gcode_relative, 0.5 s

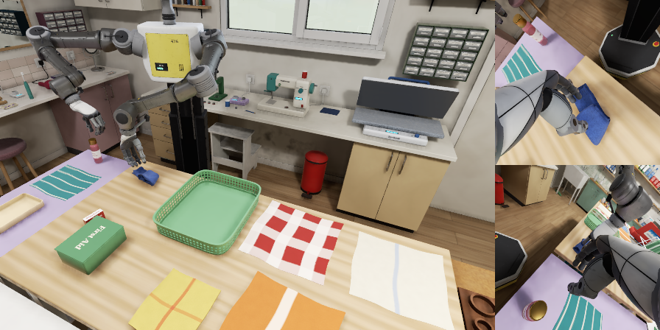R 438 -303 1032, 0 1 -100, 27 96 1, 37, tips 14 24 134, 25 77 135, 7 78 135, -11 78 131. L 557 -53 946, 27 43 -86, 44 74 51, 50, tips 13 -18 134, 25 -84 135, 6 -84 136, -11 -84 132. Base. Camera 1617 494 1658, -83 -5 -55, -7 100 2

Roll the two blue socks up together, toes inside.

T1 G91 G1 X0.0 Y0.0 Z0.0 A0.0 B0.0 C0.0 S37.4
T2 G91 G1 X34.4 Y24.0 Z8.3 A-14.1 B5.5 C10.7 S49.5
